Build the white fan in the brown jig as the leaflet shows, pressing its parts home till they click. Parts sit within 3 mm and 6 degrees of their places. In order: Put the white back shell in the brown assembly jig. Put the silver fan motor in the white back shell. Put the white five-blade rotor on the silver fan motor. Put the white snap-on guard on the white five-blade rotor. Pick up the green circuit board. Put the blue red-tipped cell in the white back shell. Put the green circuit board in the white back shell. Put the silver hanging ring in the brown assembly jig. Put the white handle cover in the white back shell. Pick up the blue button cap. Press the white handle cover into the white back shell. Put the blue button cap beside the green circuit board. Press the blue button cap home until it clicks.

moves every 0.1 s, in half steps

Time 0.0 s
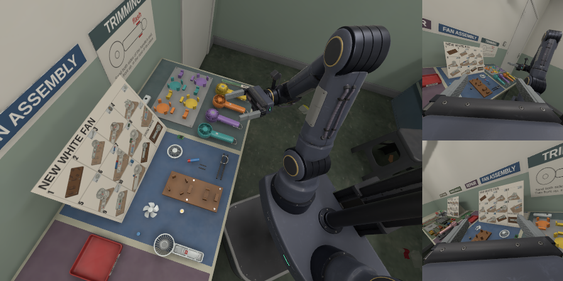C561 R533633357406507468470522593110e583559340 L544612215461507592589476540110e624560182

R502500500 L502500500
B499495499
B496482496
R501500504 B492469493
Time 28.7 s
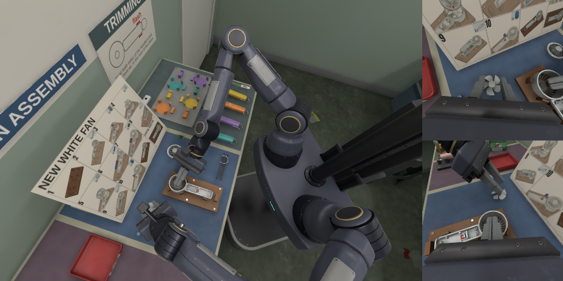C561 R488683302458564436416499554001e532606404 L465687282457577548574500567034e551619211

R502518500 L502528498
R504518501502500500500
R507522503504500497500
R507528505505500495500 L502500502
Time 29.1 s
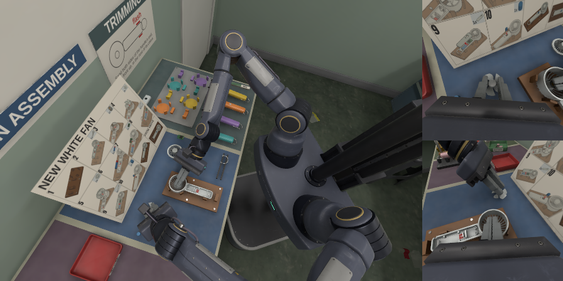C561 R488685302457563435416497554001e532611406 L465691281457577548574500567017e551622211

R505530505
R505530503
hold
R507528505505502493500 L502496500
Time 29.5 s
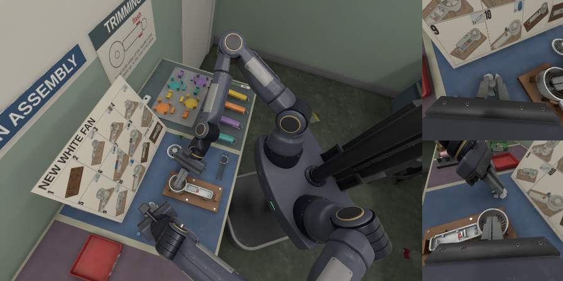C561 R488685302457563435415497553001e531612406 L465691282457576548574500567016e551622211

R505522503505502493500 L502470500
R504514501503502495500 L500440500
R502504502502502498500 L500426500
R502496500500500498500 L502434500
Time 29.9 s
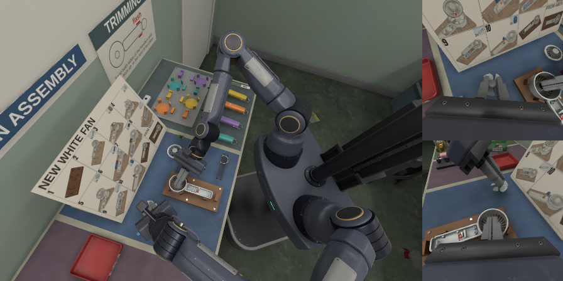C561 R488685302457563435416498554001e532612406 L464681282457577548574500567016e552617210

R502492500 L502458500
R502490500
R502492500
hold
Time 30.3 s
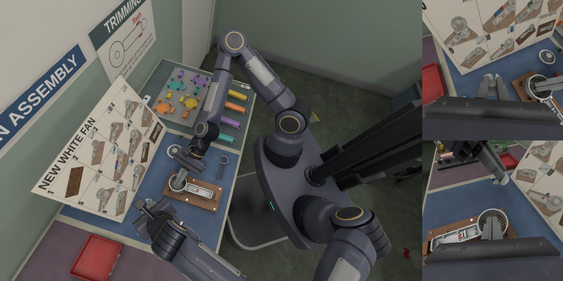C561 R488684302458563435416499554001e532609406 L464676282457577548574500567016e553614211

hold
hold
hold
R502502500
R502504500
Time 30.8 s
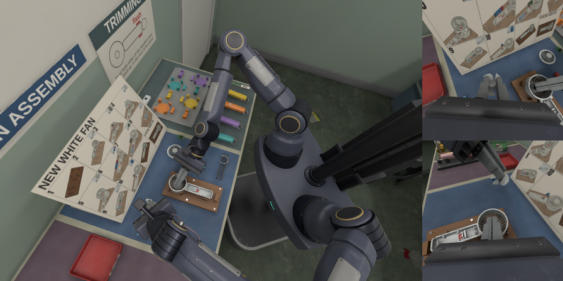C561 R488685302458563435416499554001e532609406 L464676282457577548574500567016e553614210

R502506500
R502504500500500500511
hold
hold
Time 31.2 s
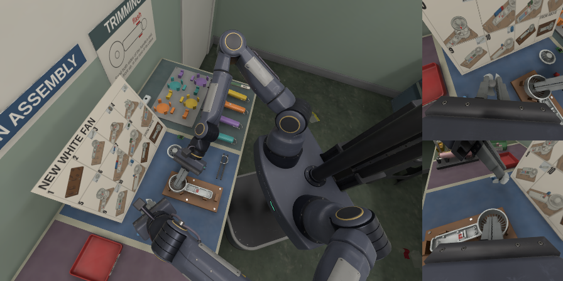C561 R488685302458563435416499554006e532610406 L464676282457577548574500567016e553614210

hold
hold
hold
R502494500
R502472502500502500500
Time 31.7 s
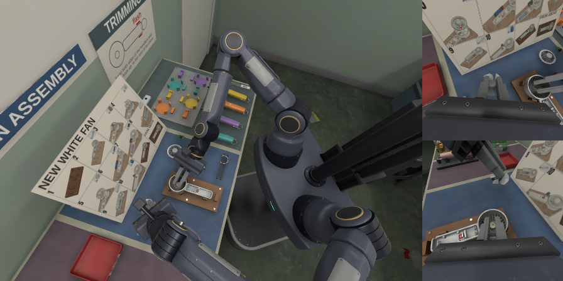C561 R488684302458563435416499554011e532610406 L464676282457577548574500567016e553614210

R501448506502506500526 L506496501
R497446535504518497500 L521486514
R494460569503530495500 L541476528
R491488592503536495500 L561474547
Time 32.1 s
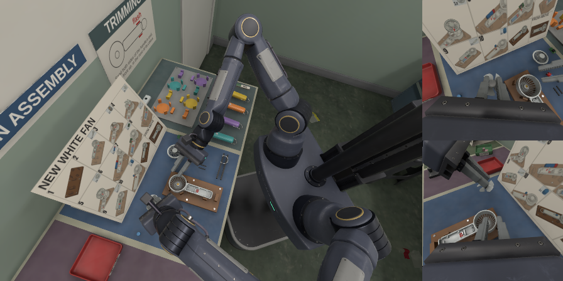C561 R487675312449566444426500567025e540596406 L470673286457576548574500567016e555610211

R489510602503538495500 L575480558
R488522607505538495500 L583492562
R489526602505536495500 L582504559e514436538
R491522586503532495500 L563516546e506452538
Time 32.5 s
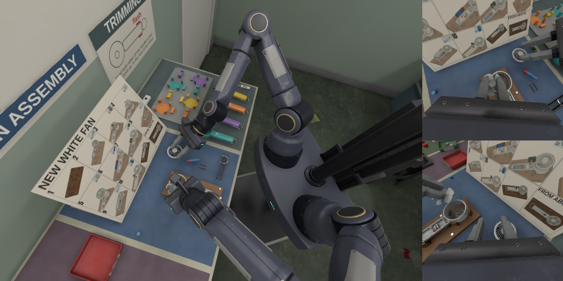C561 R484679332440569460444500583037e550597414 L485672298457577548574500567016e559596216

R495514564503524495500 L541524530e498476529
R497508533502512498500 L521522514
R500504510 L509514502
R502502500 L502508500
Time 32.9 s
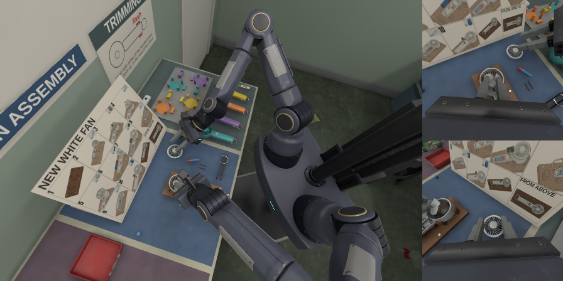C561 R483682341437571467454500589037e553597417 L490677302457577548574500567016e558593220

L502504498
L502502498
hold
L502500500
L502500500
hold
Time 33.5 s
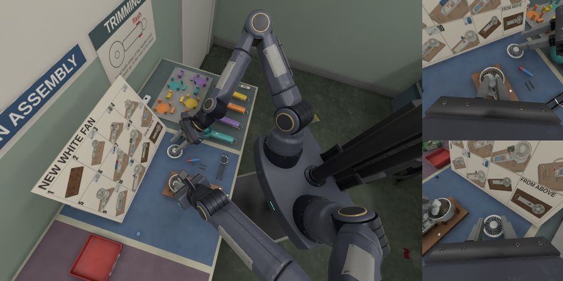C561 R483682341437571467454500589037e553598417 L490677302457577548574500567016e558593221

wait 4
R504498497
hold
hold
hold
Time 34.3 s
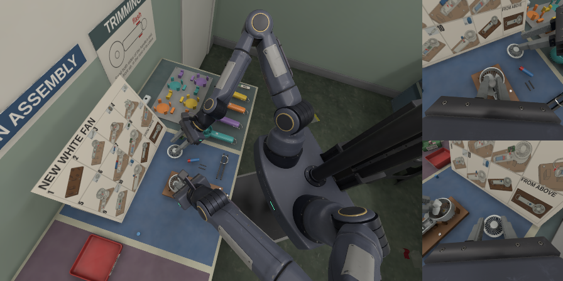C561 R483682341437571467454500589037e552598417 L490677302457577548574500567016e558593221

R497518496 L492502510
R493538495 L483506518500500502500
R493544495500502500500 L489514515
R497538496500502500462 L497516505
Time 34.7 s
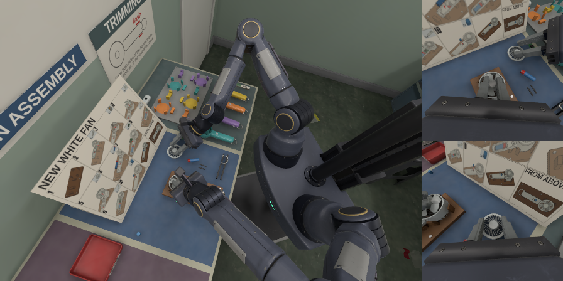C561 R482689340437571467454500589037e548606419 L488680305457576548574500567016e555595223

R502520498 L502518498
L504520497
L506520499
L506518499498500498500
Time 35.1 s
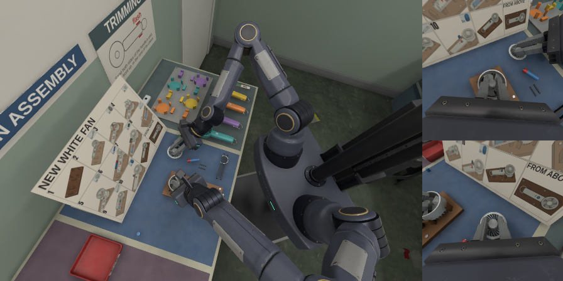C561 R482691340437571468454500589021e547610420 L488683304456576548574501567016e554595224

L507524496
L507530496497500495500
L507532496
R500496498 L509534496
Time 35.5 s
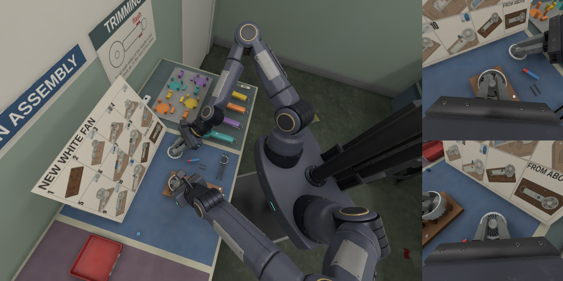C561 R482691340437571468454500589020e547610420 L488683304455575548574501567016e554596225

R504476497e507480494 L509536496494500493500
R511454492 L507534496
R532446477 L506524499497500495500
R550448465 L506516499
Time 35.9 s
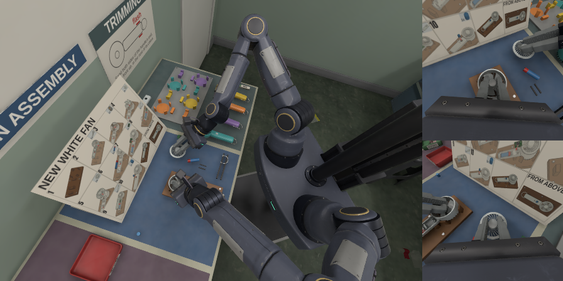C561 R485683337437571468454500589020e549602418 L488683304456576548574501567016e554596225

R548458465 L504506499499500496500
R537470474 L502498500500500498500
R521484485 L502494500
L502490502
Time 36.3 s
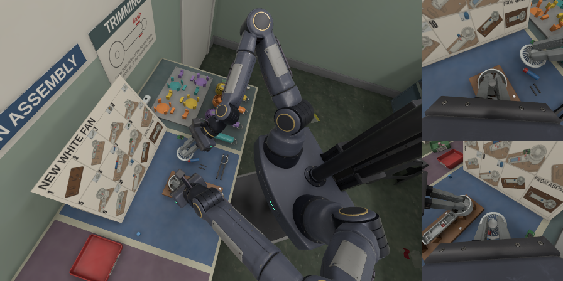C561 R493677332437571468454500589020e551596415 L488683304457577548574500567016e554596224

hold
R502498500 L502494500
hold
hold
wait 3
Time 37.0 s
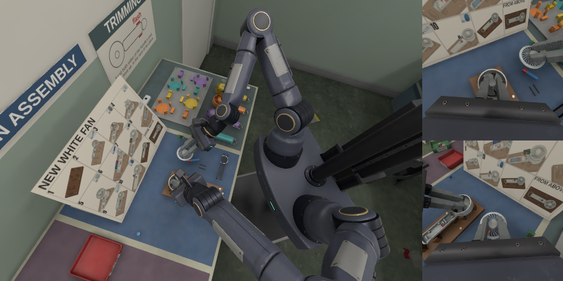C561 R493677332437571468454500589020e551596415 L488682305457577548574500567016e554596224

L504498497
hold
hold
hold
L502504500
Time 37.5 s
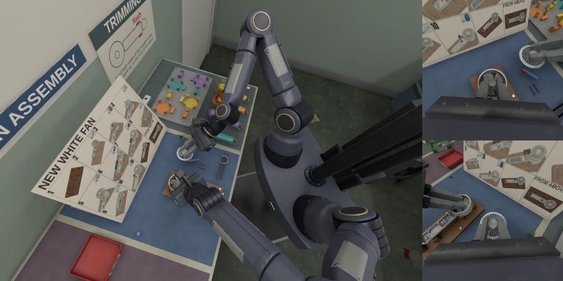C561 R493677332437571468454500589020e551596415 L488682304457577548574500567016e554596224

L504508497
L504506497
L502502500502500500510
L502500500502500500509
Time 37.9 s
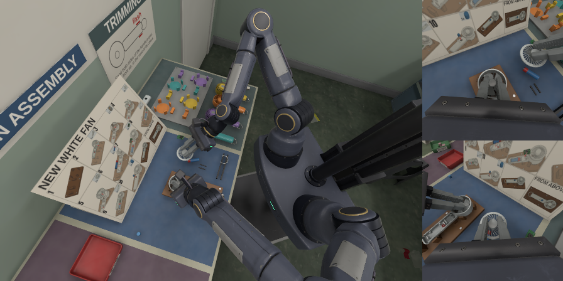C561 R493677332437571468454500589020e551596415 L488683304457576548574500567016e554596224

hold
hold
hold
hold
L502496500
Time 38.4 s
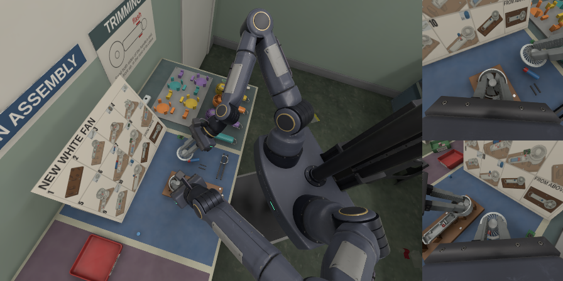C561 R493677332437571468454500589020e551596415 L488684304457576548574499567025e554596224

L504476497500496502500
L506456491500490502515
L517454472498478502500
L523468454498468502500
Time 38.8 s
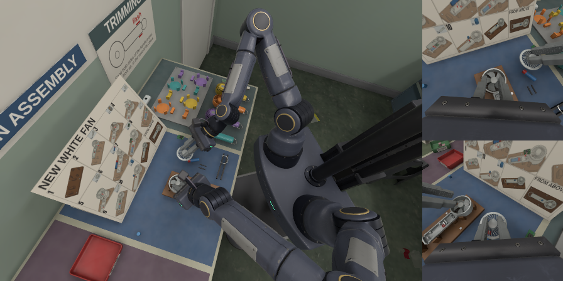C561 R493677332437571468454500589020e551596415 L490676300450576542566501575025e559587226

L525476454501468504500e558410574
L524484458502472502500e540454524
L522490461502474500500e523490475
L523490452502470502500
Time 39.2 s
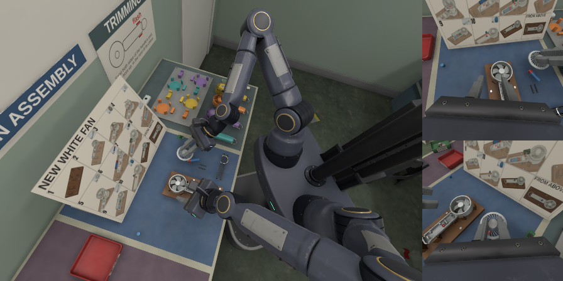C561 R493677332437571467454500589020e551596415 L495673291442575532549501587040e568575232

R502498498 L529488445501466504500
R503488485 L534484440501462504500
R501476467 L534486440503460504500
R498472443 L534488438501460504500
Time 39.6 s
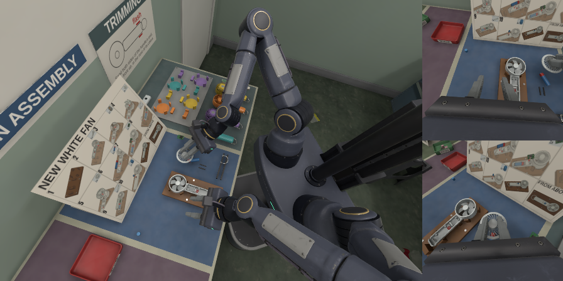C561 R492674327437571468454500589020e549594412 L502670278433573514522501598040e575574225

R498474421e438504450 L536490435501460504500
R498484411e425520442 L536490437500462502500
R497494409e421526435 L536490437500462502500
R499508429e433532443 L532490446500466502500
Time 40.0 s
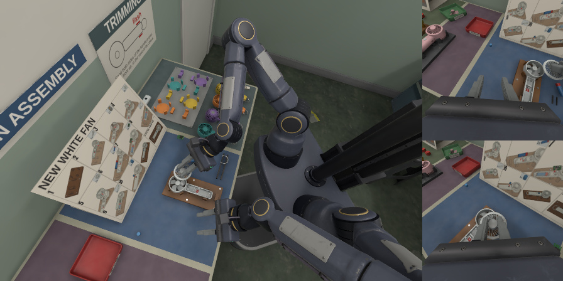C561 R492672308437571468454500589020e535597400 L509668264430571495493500600040e582571223

R500522453 L526490458500472502500
R501522477 L517494474500484502500
R502514491
R502506500 L502498500500498500500
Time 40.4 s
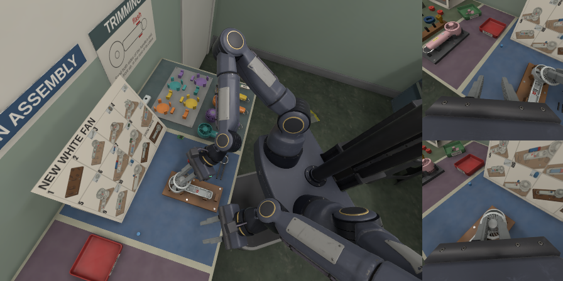C561 R492676304437571468454500589020e527602394 L512667260430570488483500599040e585569223

R500504500
R500504502
R502502500 L502500500
hold
R502500500
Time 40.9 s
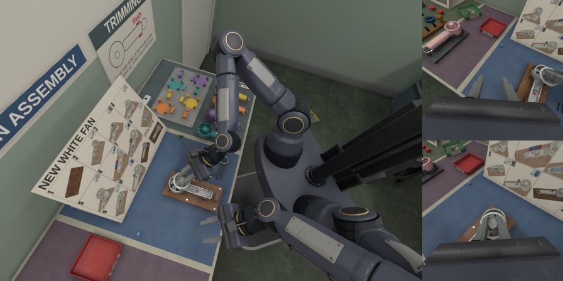C561 R491677304437571468454500589020e527603394 L512667260430571488483500599040e584569223

hold
hold
L502498500
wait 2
R487504495
R475510489
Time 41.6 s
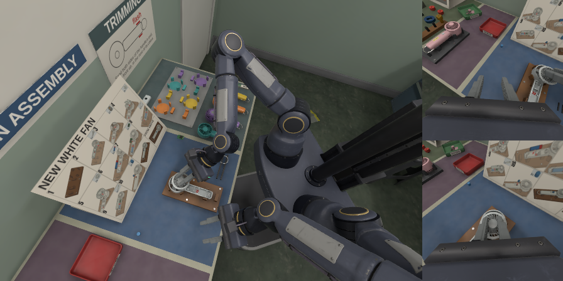C561 R489678303437571468454500589020e526604394 L512667260430571488483500599040e584569223

R480512490
R493510497
R502512502502500500500
R506516501
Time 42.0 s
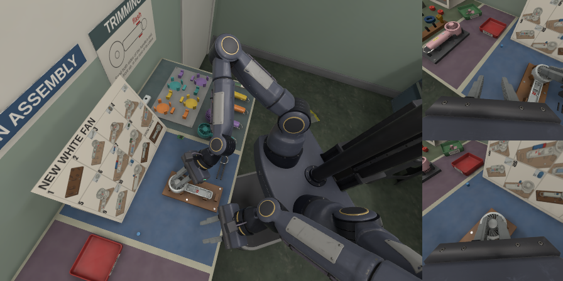C561 R487679302437570468454500589020e524606393 L512667260430571488483500599040e584569223

R507522503503500495500
R507528503
R507530503
R507532503502500491500
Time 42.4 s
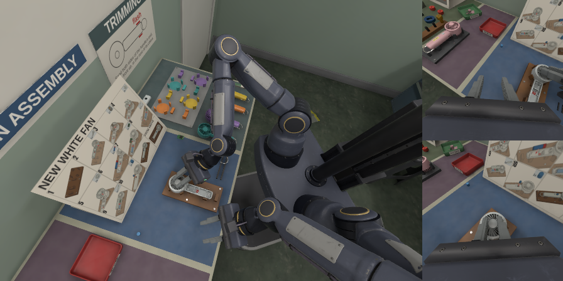C561 R487680302436570468454499589020e524607392 L512667260430571488483500599040e584569223

R507532503
hold
R507522503503502493500
R504512501501500496500
R504504501
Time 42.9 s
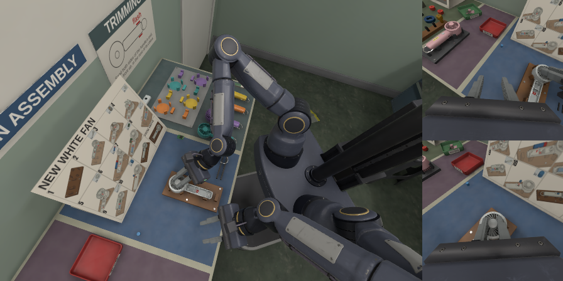C561 R487680302437570468454499589020e524607392 L512667260430571488483500599040e584569223

R502496500500500498500
R502492500
R502488500
hold
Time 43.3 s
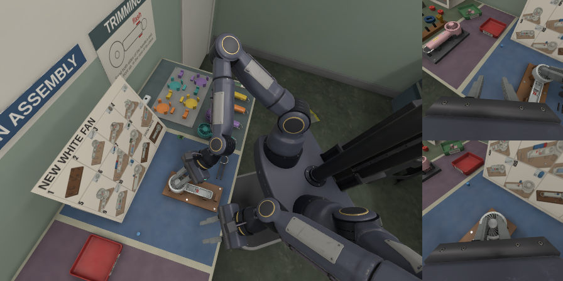C561 R487679302437571468454500589020e525605393 L512667260430571488483500599040e585569223

R502494500
hold
hold
hold
R502504502
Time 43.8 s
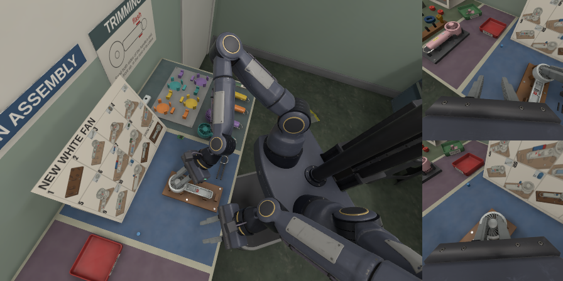C561 R487679302437571467454500589020e525605393 L512667260430571488483500599040e584569223

R502508502
R502508500e494516501
R502504500500500500512
hold
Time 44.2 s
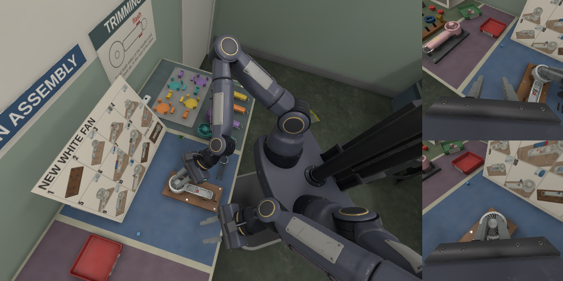C561 R487680302437571467454500589020e524607393 L512667260430571488483500599040e585569223

hold
hold
hold
hold
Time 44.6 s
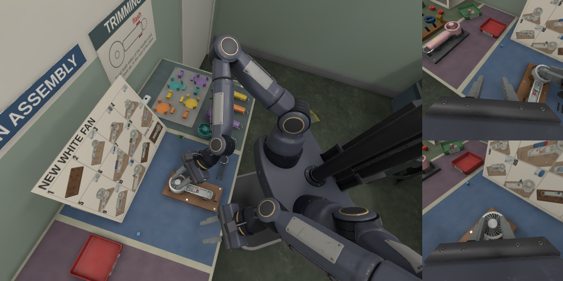C561 R487680302437571467454500589032e524607393 L512667260430571488483500599040e585569223

R502496502
R502478508502496500500
R502460520502488498487 L501498504500500500490
R504464548504478497500 L500488529
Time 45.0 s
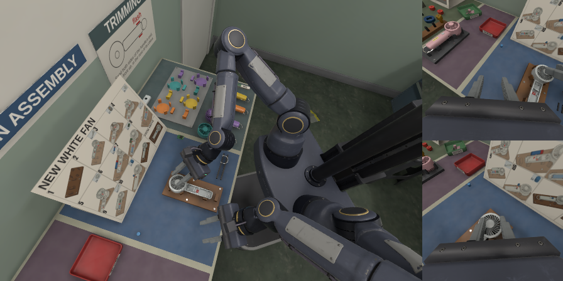C561 R487675305440572464448499586032e528602396 L511667261430571488483500598040e584569223

R505482574505468497500 L497478556
R503494575505468495500e584448550 L494480569
R502500561505474495500e565450519 L494490569
R503504554504474497500e556448503 L494496569
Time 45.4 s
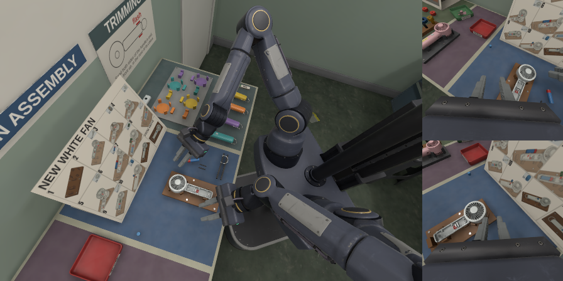C561 R488674321452575456431498572019e546589405 L510664276430571488483500599030e579569230

R502502551504476499500e543480518 L493498565
R500502551504480499500e529532553 L495502562
R504506550504478497500e525576579 L495504562
R505508554503476495500e526598586 L494506569
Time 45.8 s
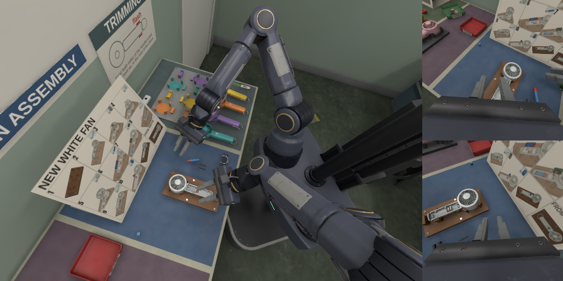C561 R488675332460577450420498560019e554594415 L508664289430571488483500598030e570572238

R504510569505470495500e533608581 L491514586
R505514583507464496500 L490524600
R506520587507460496500 L491532602
R507524582505462497500 L491538602
